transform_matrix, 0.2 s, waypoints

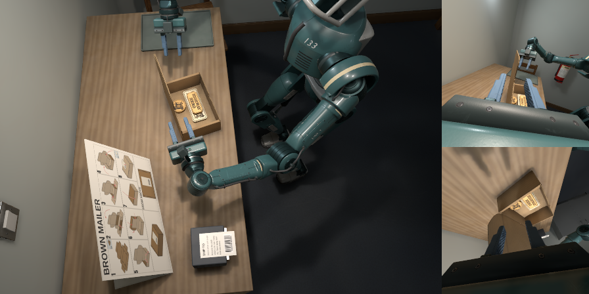R 533 -183 1040, 17 59 -78, -92 38 8, 42. L 603 156 1113, 0 -100 0, -100 0 -1, 39. Base. Camera 647 688 2083, -13 -39 -91, -94 33 0
right matrix: -0.351 -0.920 0.175 0.533 -0.707 0.383 0.594 -0.183 -0.614 0.085 -0.785 1.040; gripper: 0.042
left matrix: -0.007 -1.000 0.003 0.603 -0.001 -0.003 -1.000 0.156 1.000 -0.007 -0.001 1.113; gripper: 0.039
base: 0.000 0.000 0.000

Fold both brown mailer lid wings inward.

right matrix: -0.226 -0.970 0.091 0.541 -0.736 0.232 0.636 -0.196 -0.638 0.077 -0.766 1.050
left matrix: -0.007 -1.000 0.003 0.604 -0.001 -0.003 -1.000 0.156 1.000 -0.007 -0.001 1.113
